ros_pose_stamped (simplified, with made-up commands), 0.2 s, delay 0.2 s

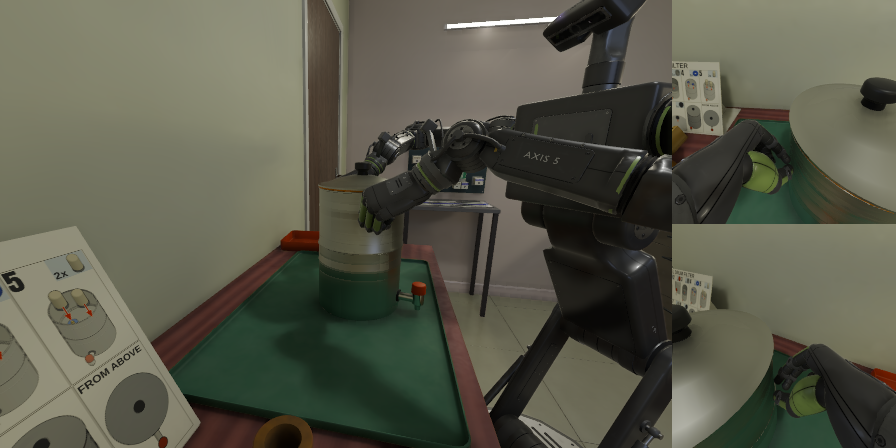R 500 -248 216, 18 54 -82, 95 -31 0, 6, tips 15 37 124, 23 58 125, 6 57 125, -10 40 66, -22 39 59. L 527 -28 220, -5 -57 -82, -100 10 0, 0, tips 14 -40 123, 16 -56 124, 7 -44 73, -10 -40 65, -21 -39 58. Base. Camera 766 503 359, -28 -93 -23, -96 28 1
right_pose: {position: {x: 0.5004, y: -0.2481, z: 0.2158}, orientation: {x: -0.772, y: -0.561, z: -0.241, w: 0.176}}
right_gripper: {position: 0.0060}
right_thumb: {thumb_x: 0.0148, thumb_y: 0.0367, thumb_z: 0.1243}
right_index: {index_x: 0.0234, index_y: 0.0580, index_z: 0.1254}
right_middle: {middle_x: 0.0063, middle_y: 0.0574, middle_z: 0.1252}
right_ring: {ring_x: -0.0099, ring_y: 0.0400, ring_z: 0.0662}
right_little: {little_x: -0.0215, little_y: 0.0390, little_z: 0.0593}
left_pose: {position: {x: 0.5275, y: -0.0279, z: 0.2203}, orientation: {x: 0.641, y: -0.707, z: 0.202, w: 0.220}}
left_gripper: {position: 0.0000}
left_thumb: {thumb_x: 0.0145, thumb_y: -0.0398, thumb_z: 0.1228}
left_index: {index_x: 0.0162, index_y: -0.0559, index_z: 0.1245}
left_middle: {middle_x: 0.0067, middle_y: -0.0435, middle_z: 0.0732}
left_ring: {ring_x: -0.0099, ring_y: -0.0401, ring_z: 0.0651}
left_little: {little_x: -0.0212, little_y: -0.0395, little_z: 0.0585}
base: {forward: 0.0000, left: 0.0000, turn_left: 0.000}

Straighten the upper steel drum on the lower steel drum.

right_pose: {position: {x: 0.5013, y: -0.2459, z: 0.2164}, orientation: {x: -0.769, y: -0.565, z: -0.243, w: 0.174}}
right_gripper: {position: 0.0067}
right_thumb: {thumb_x: 0.0148, thumb_y: 0.0364, thumb_z: 0.1246}
right_index: {index_x: 0.0254, index_y: 0.0594, index_z: 0.1266}
right_middle: {middle_x: 0.0063, middle_y: 0.0576, middle_z: 0.1252}
right_ring: {ring_x: -0.0099, ring_y: 0.0401, ring_z: 0.0664}
right_little: {little_x: -0.0211, little_y: 0.0392, little_z: 0.0589}
left_pose: {position: {x: 0.5245, y: -0.0320, z: 0.2208}, orientation: {x: 0.639, y: -0.707, z: 0.203, w: 0.223}}
left_thumb: {thumb_x: 0.0152, thumb_y: -0.0362, thumb_z: 0.1241}
left_index: {index_x: 0.0164, index_y: -0.0587, index_z: 0.1258}
left_middle: {middle_x: 0.0057, middle_y: -0.0435, middle_z: 0.0745}
left_ring: {ring_x: -0.0099, ring_y: -0.0400, ring_z: 0.0653}
left_little: {little_x: -0.0209, little_y: -0.0395, little_z: 0.0589}
base: {forward: 0.0000, left: -0.0001, turn_left: 0.000}
